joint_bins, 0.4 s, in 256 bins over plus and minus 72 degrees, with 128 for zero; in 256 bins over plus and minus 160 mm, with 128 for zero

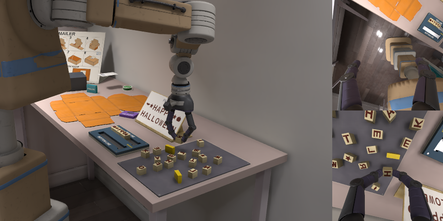R joints 79 49 -102 87 -69 -7 48, 387 -378 49, 0 0 -100, 17 99 0, 17, tips 0 -18 146, 0 16 146. L joints 134 31 -93 126 -83 41 -84, 282 202 368, 0 0 -100, 0 -100 0, 126, tips 0 75 146, 0 -74 147. Torso joints 567. Base. Camera -636 -821 515, 85 41 -32, 44 -90 1

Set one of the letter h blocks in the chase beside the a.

131 115 127 142 123 124 105 3 128 132 126 128 123 125 128 128 128 128 128 128 128 255 128 128 128 128 128 128 128 128 128 128
